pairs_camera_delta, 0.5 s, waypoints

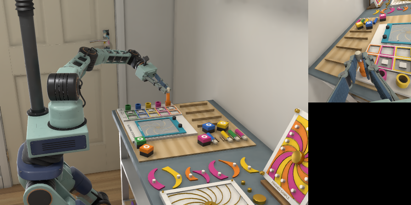R 57 -68 1912, 65 63 -44, -70 26 -66, 17. Base. Camera 747, 0 -93 -37

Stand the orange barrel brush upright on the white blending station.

position x=+0 y=+7 z=+3 grip=+15
